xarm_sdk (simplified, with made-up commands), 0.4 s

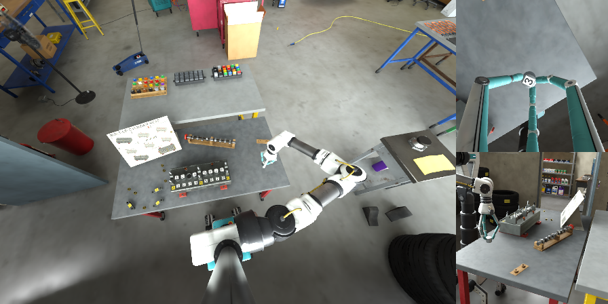R 407 -386 101, 1 -1 -100, -94 -33 -1, 24, tips 0 -28 199, 11 8 199, -11 8 198. Base. Camera 43 -27 1136, 45 -10 -89, -23 -97 -1
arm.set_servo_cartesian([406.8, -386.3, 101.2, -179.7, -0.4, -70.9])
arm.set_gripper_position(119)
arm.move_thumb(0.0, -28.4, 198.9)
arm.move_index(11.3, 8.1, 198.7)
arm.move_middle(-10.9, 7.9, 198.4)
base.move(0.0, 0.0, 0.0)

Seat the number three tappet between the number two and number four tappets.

arm.set_servo_cartesian([411.5, -259.2, 160.4, -180.1, -0.2, -75.9])
arm.set_gripper_position(46)
arm.move_thumb(0.0, -11.2, 194.3)
arm.move_index(-6.7, -6.9, 189.7)
arm.move_middle(6.1, -6.1, 190.4)
